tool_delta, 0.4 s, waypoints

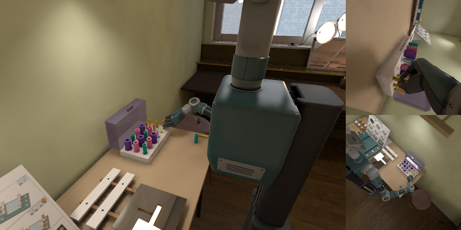R -53 613 958, -81 52 28, -33 -2 -94, 0, tips 16 37 124, 16 55 126, 6 45 63, -10 43 56, -22 42 51. Base. Camera 687, 0 49 87, 100 1 0

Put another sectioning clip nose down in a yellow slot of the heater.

R511499506t500501499i500499500m500500501r500499500l500500501 B500500500
